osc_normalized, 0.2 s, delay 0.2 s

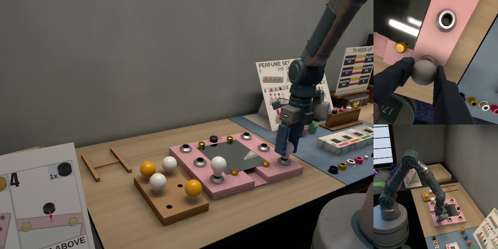R 442 -107 76, 0 0 -100, 18 -98 0, 43. Base. Camera -196 572 514, 83 -40 -39, -42 -91 4

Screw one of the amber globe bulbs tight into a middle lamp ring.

[0.000, -0.001, -0.002, 0.000, 0.000, 0.000, -0.24, 0.000, 0.000, 0.000]
